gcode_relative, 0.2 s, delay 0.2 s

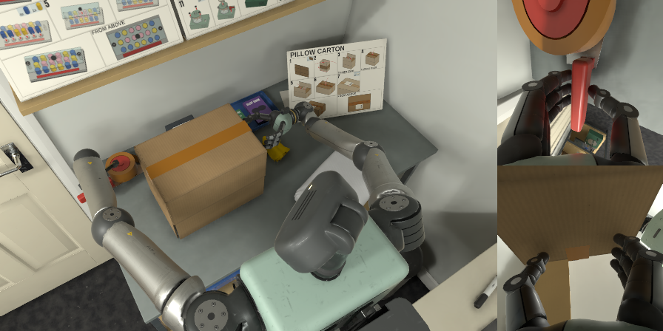R 622 -177 214, -16 95 25, -99 -16 -2, 100, tips 0 -60 145, 23 58 147, 0 58 147, -23 58 147. L 789 382 41, 35 4 -93, -92 -19 -35, 21, tips 0 21 144, 23 -18 147, 0 -18 147, -23 -17 146. Camera -99 259 1258, 49 -27 -83, -48 -88 1

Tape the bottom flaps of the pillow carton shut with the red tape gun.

T1 G91 G1 X0.0 Y-0.1 Z0.0 A0.0 B0.0 C0.0 S100.1
T2 G91 G1 X-0.3 Y-0.3 Z0.1 A0.0 B0.0 C0.0 S40.0
T2 M100 (thumb) 0.0 10.6 0.9
T2 M100 (index) 0.0 -9.8 -0.3
T2 M100 (middle) 0.0 -9.6 -0.2
T2 M100 (ring) 0.0 -8.0 0.1
